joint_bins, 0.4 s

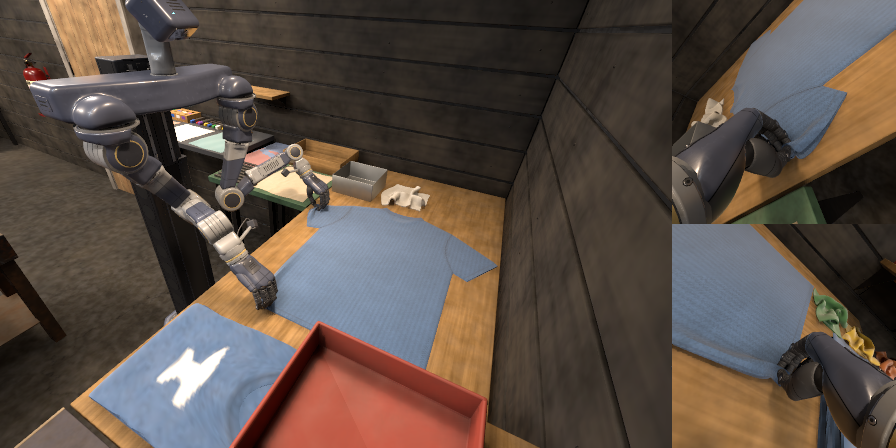R joints -87 33 101 113 -17 -68 -26, 446 -155 815, 3 0 -100, 100 1 3, 0, tips 17 48 119, 21 61 124, 4 60 123, -12 61 122, -28 62 109. L joints 89 -13 -31 122 25 -89 -55, 319 350 814, 3 1 -100, -100 0 -3, 0, tips 16 -46 119, 21 -59 124, 4 -58 124, -12 -59 122, -28 -60 109. Torso joints 561. Base. Camera 870 -606 1469, -36 75 -55, 89 46 5

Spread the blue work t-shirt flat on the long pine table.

131 128 125 126 127 128 128 1 128 131 127 128 125 127 128 125 128 128 126 128 128 126 128 127 130 126 127 127 129 131 0 129 122 126 128 132 127 128 131 127 128 130 128 128 130 128 128 128 128 128
